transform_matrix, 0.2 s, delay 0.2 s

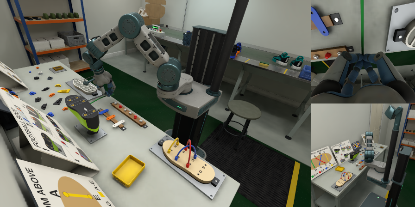R 364 -321 59, -28 2 -96, -75 -62 21, 5, tips 0 -14 158, 12 0 158, 0 11 157, -11 0 157. Base. Camera 817 487 609, -62 -55 -57, -70 71 7
matrix: 0.594 -0.755 -0.279 0.364 -0.782 -0.623 0.021 -0.321 -0.190 0.206 -0.960 0.059; gripper: 0.005; thumb: 0.000 -0.014 0.158; index: 0.012 0.000 0.158; middle: 0.000 0.011 0.157; ring: -0.011 0.000 0.157
base: 0.000 0.000 0.000

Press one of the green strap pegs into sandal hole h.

matrix: 0.441 -0.871 -0.216 0.350 -0.884 -0.463 0.061 -0.235 -0.153 0.164 -0.975 0.076; gripper: 0.000; thumb: 0.000 -0.007 0.155; index: 0.003 0.000 0.153; middle: 0.000 0.004 0.153; ring: -0.004 0.000 0.153
